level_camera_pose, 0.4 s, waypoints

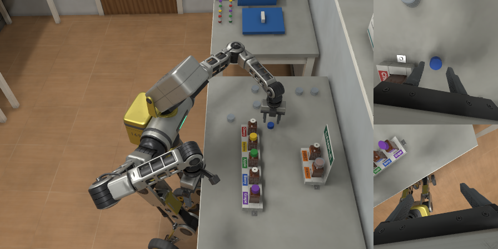R -59 1144 674, 0 100 0, -38 0 -93, 110. L 302 1421 1200, 0 100 1, 98 0 -20, 52. Base. Camera 1469, -6 76 64, 100 8 0
R485786418500600500462500407110 L576855550500600501598500480052 B500500500

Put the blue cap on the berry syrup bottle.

L576862550500600501598500479052
